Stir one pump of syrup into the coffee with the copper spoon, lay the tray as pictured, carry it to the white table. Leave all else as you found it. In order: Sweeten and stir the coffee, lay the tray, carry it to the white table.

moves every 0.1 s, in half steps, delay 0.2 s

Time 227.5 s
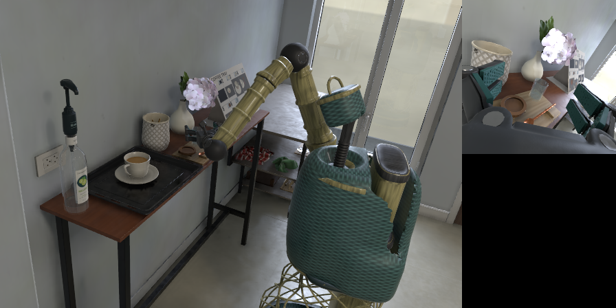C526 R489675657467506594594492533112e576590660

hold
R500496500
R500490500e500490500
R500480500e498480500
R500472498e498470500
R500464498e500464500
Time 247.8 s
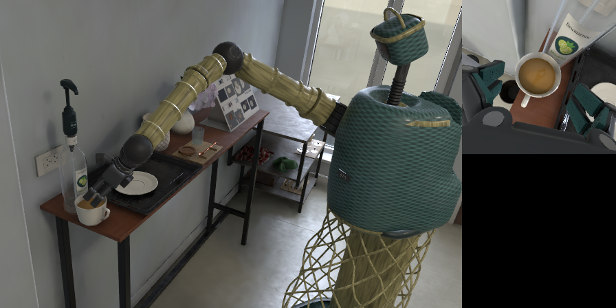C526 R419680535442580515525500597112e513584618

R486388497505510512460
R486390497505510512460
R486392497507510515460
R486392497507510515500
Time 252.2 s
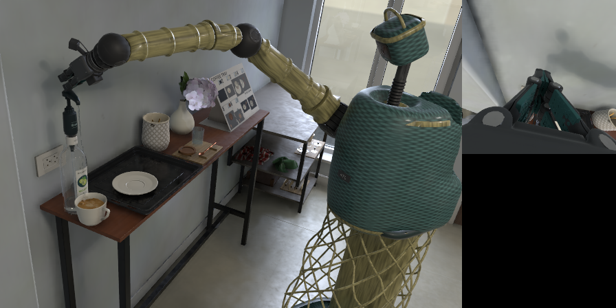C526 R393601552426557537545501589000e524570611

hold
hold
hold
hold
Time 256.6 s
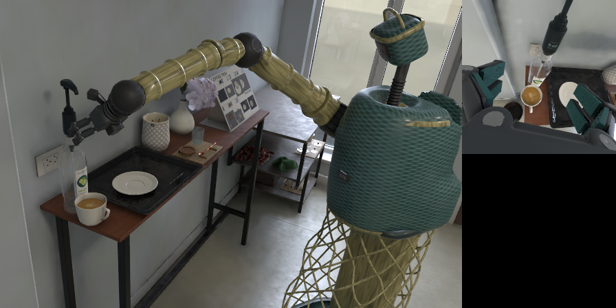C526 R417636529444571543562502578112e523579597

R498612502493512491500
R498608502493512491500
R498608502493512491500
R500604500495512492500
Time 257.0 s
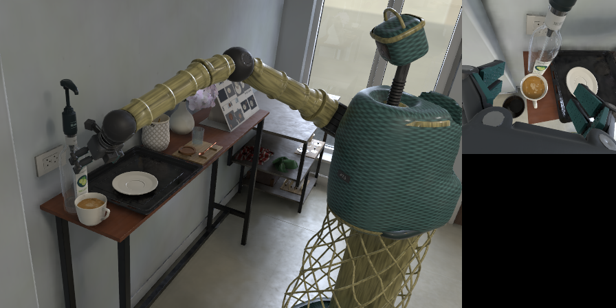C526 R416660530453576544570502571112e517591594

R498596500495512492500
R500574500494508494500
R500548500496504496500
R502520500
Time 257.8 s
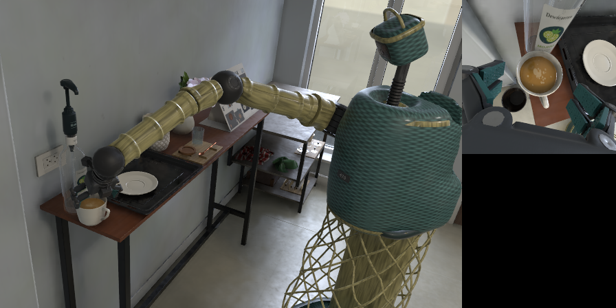C526 R416686530464582544577500564112e512606592

R491534511
R486550519
R480554524
R476546530
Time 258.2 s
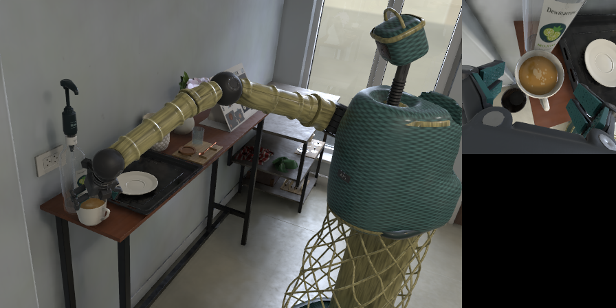C526 R414691531464582544577499564112e511610592

R476532530
R478518526
R484512523
R491506513
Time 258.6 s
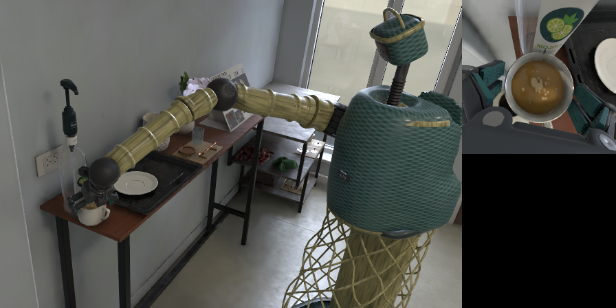C526 R409700538464582544577499564112e508615595

hold
hold
R502498498500502500460
R502498500500502500460
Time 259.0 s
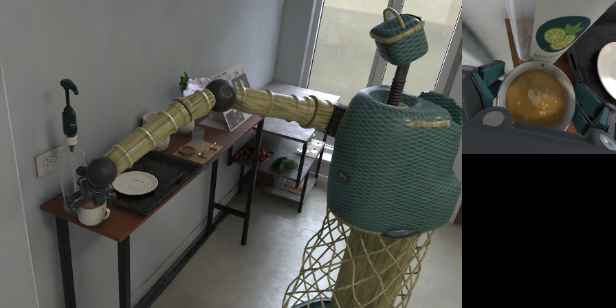C526 R407702540464582544577500564112e508616596

R500498500500500500460
R500500500500500500490
R500500500500500500490
R500500500500500500490
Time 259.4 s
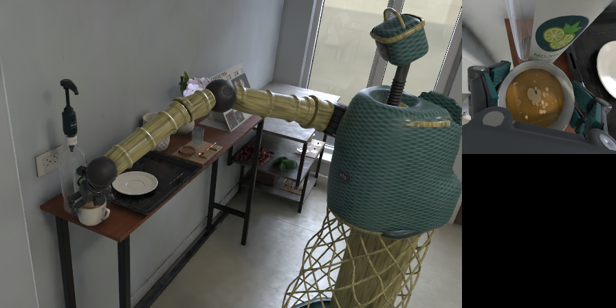C526 R407701540464582544577500563099e508616596

hold
hold
hold
hold
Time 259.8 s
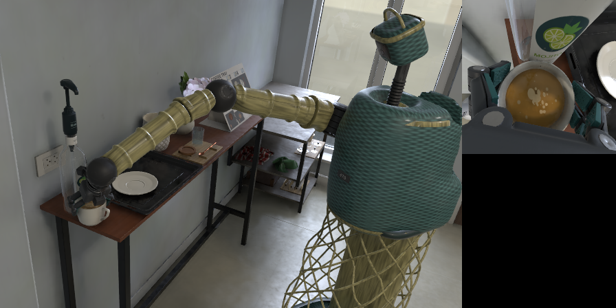C526 R407701540464582545577500563099e508616596

hold
hold
R504486496500496500500
R509472493500490500500
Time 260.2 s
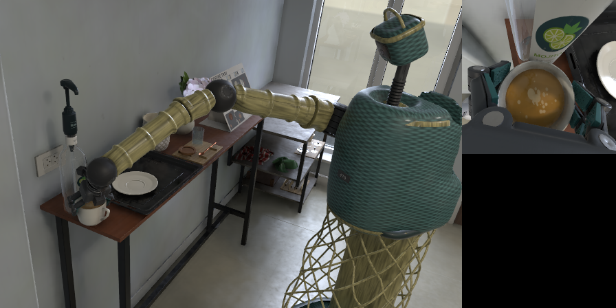C526 R407701540464582545577500563099e508616596

R513452491500484500500e509448517
R519442493498480500500e510434527
R523450510498474500500
R522468528498468500500
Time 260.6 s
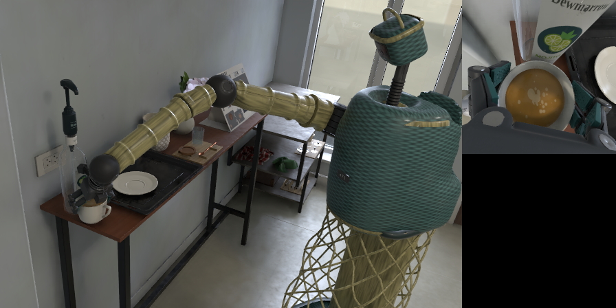C526 R409695539460582541571500570099e509606599

R520486546498466498500
R522494554500466498500
R524496556500464498500
R526494554500464498500
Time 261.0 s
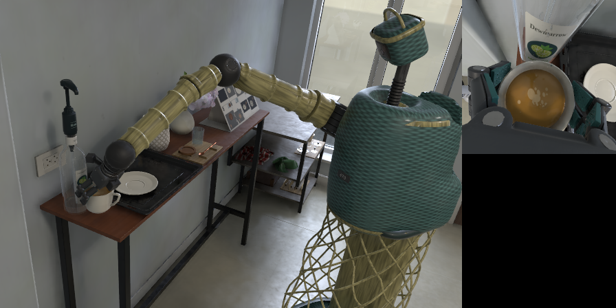C526 R413690546451582530553500585099e510592617

R526494554498464498500
R524496554498464498500
R524496554500464498500
R524496554500464500500
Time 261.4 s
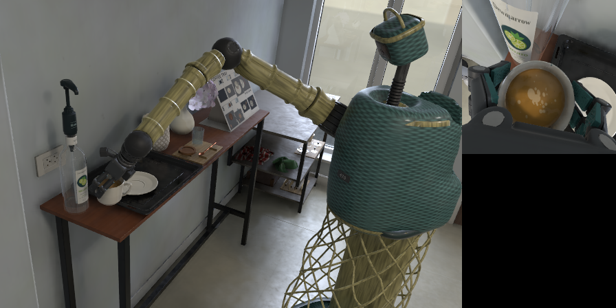C526 R418690558444582515527500596099e511584637

R526496552500464500500
R528496554500464498500
R526496554500464498500
R526496554498464500500
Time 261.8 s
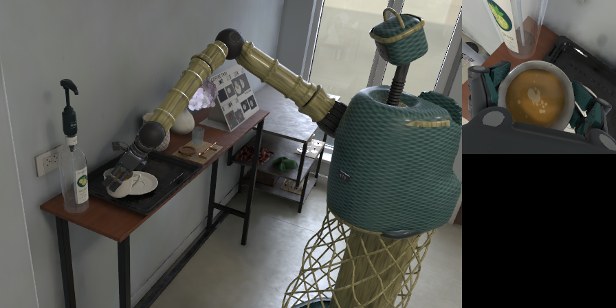C526 R423690569442582500500500600099e513582658

R526496554498464500500
R528496554500464498500
R526496554500464498500
R526496552500464500500
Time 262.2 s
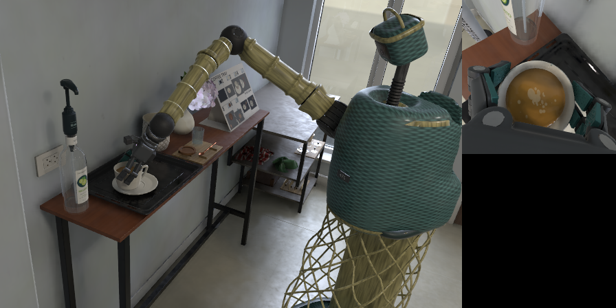C526 R428691582444582484472500596099e517583680

R524496552500466500500
R524496548500468500500
R521496540500474498500
R518496531500478500500
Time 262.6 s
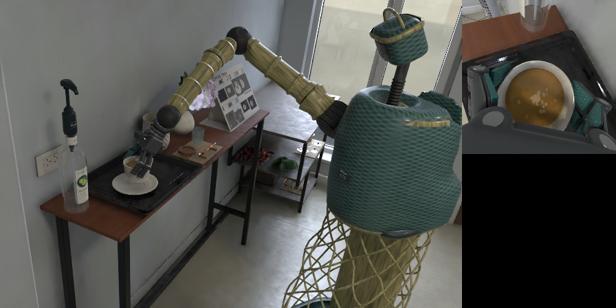C526 R433691593450582470448500586099e523589700

R512496521500484500500
R509496513500490500500
hold
R504496500
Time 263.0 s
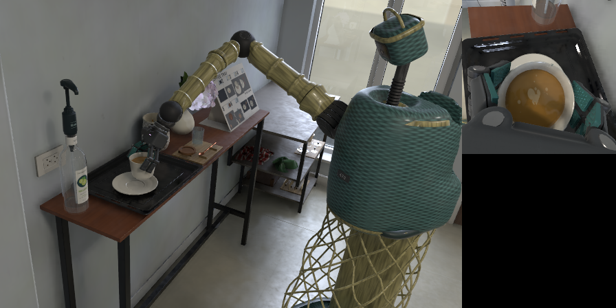C526 R436691599456582463436500577099e526594709

hold
R502494500
hold
hold
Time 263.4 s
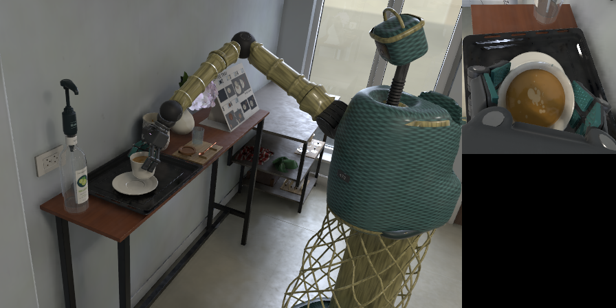C526 R436691600456582462435500576099e527594710

hold
hold
hold
hold
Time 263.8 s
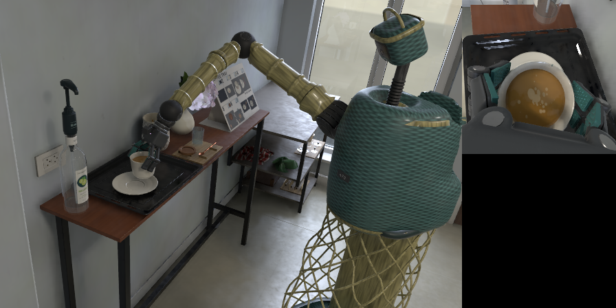C526 R436691600456582462435500576099e527594710

hold
hold
hold
hold
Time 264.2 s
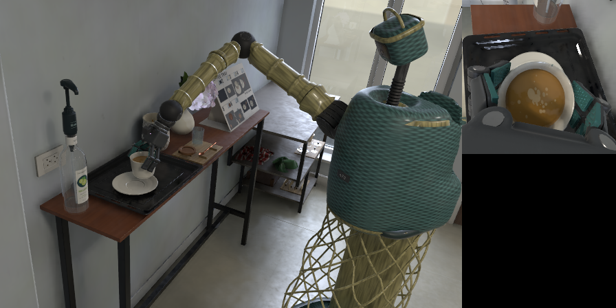C526 R436691600456582462435500576099e527594710

hold
hold
R495502492
R487508485
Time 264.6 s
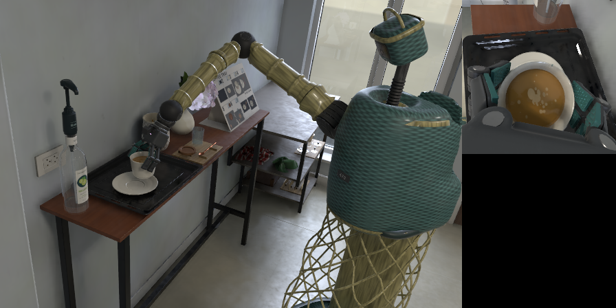C526 R436691600456582462435500576099e527594710

R480514480
R476518478
R480520480
R487518485
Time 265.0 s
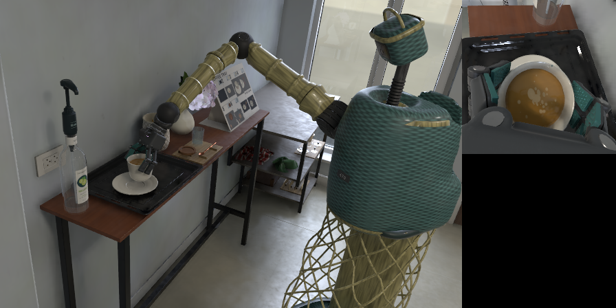C526 R432694597456582463435500576099e522594703

R494516494
R498512498
R502506498
R502502498502500500513
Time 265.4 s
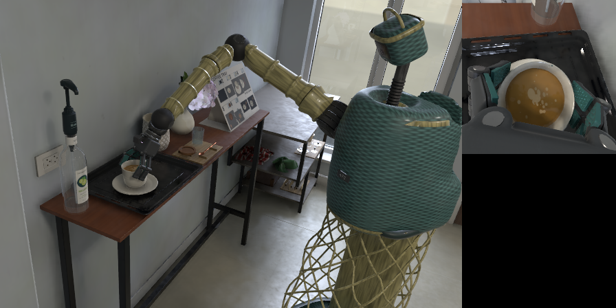C526 R429699594456582462435500576099e520596700

hold
hold
hold
hold
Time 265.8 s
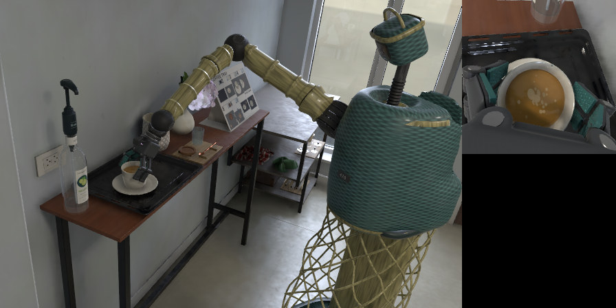C526 R429700594456582463435499576112e519595699

hold
R502498498
hold
hold
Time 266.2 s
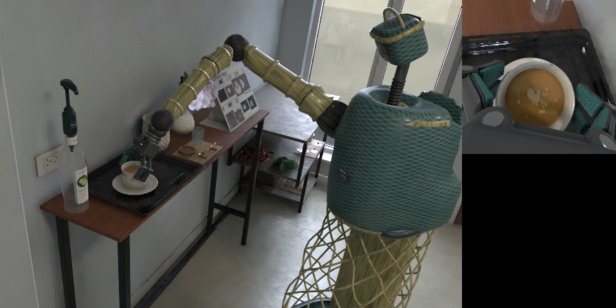C526 R429700594456582463435500576112e519595699

hold
hold
R515490511
R530480524
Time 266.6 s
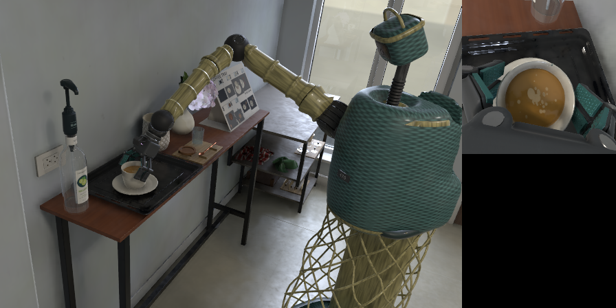C526 R429700594456582463435500576112e519595699

R543458534
R549438540
R552432546498498500500
R556438555498494502500
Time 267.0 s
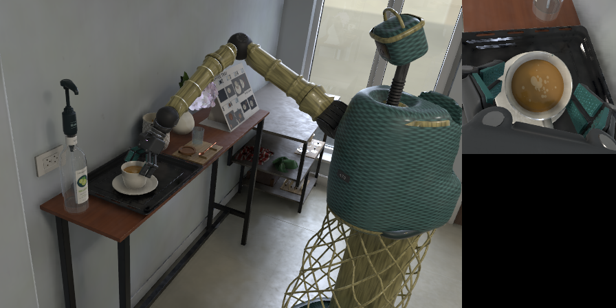C526 R436693600456582463435499576112e527594710

R553462560498492504500e563538595
R551484564498492506500
R546496556498492506500
R535498539498494504500
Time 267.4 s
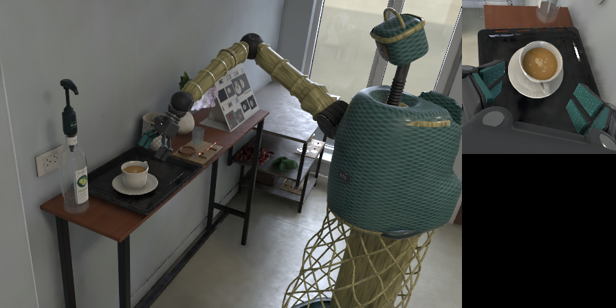C526 R447683612455580459432499573112e541603732

R524500526500496502500
R519500520500496500500
R521498518500496502500e523582538
R520496520500496502500e523626542
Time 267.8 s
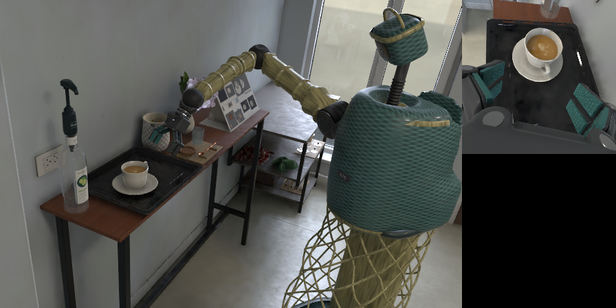C526 R454683621454577456429498571112e549617743

R520498522500496502500e519650534
R518500524500496502460e524652522
R522500526498496504460e531654515
R528494528498496504460e537636511
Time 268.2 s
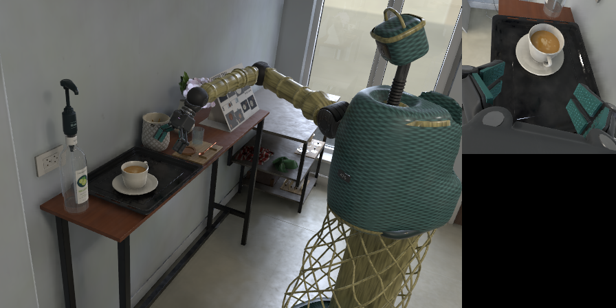C526 R459682626455577454427497568112e554647751

R533498535500496504461e542608507
R529496534500496504500e544582507
R533498537500494504500e551568512
R544498550498492506500e569570516
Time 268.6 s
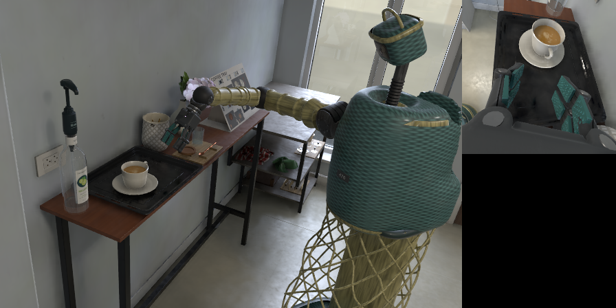C526 R464682633454574451425497566060e563672753

R553496564498492506500e585590515
R560494577497490508500
R564496583495488508500
R565498585495488508500
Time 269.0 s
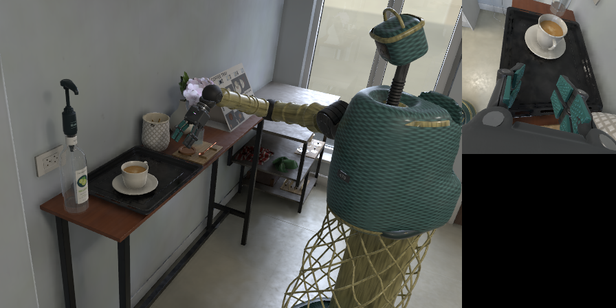C526 R474681644454571447421494561060e580692755

R570498584497488508500
R570498584497488508500e596578482
R563500585497488508500e590570477
R557506591497488508500e588560477
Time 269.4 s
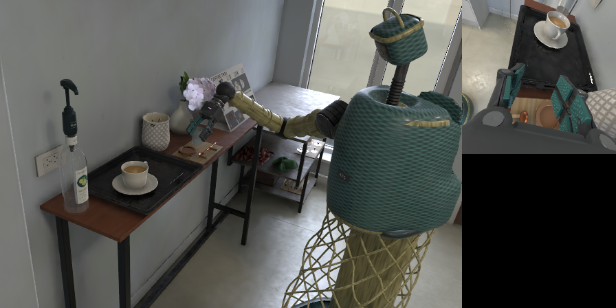C526 R489681663454566441416491554060e602711752

R548510596495488508500e580548478
R542516600495486508500e572540480
R536520601497488508500e562532479
R532524597498488506500e559514491
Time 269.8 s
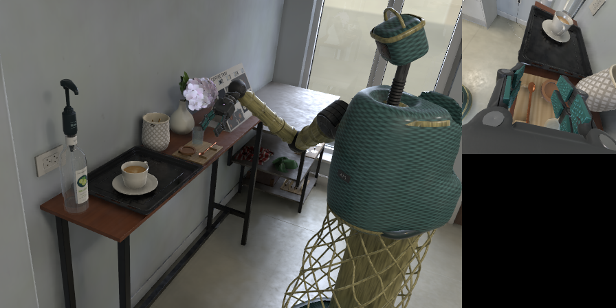C526 R501683683456561434413487547060e620723746

R529524591498490506500e567486511
R521526568498492506500e553484512
R511530537e532500501
R503522512e514506495
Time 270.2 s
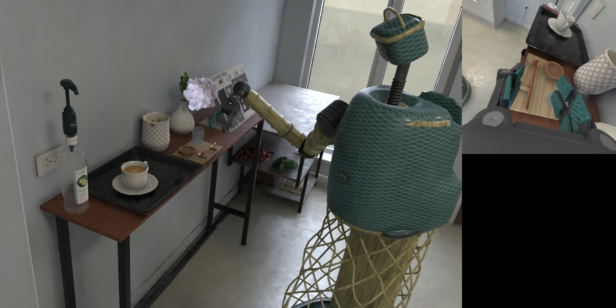C526 R508688703458557429410483540060e632724745

R500510502
hold
hold
R498514496500500500464e515484511
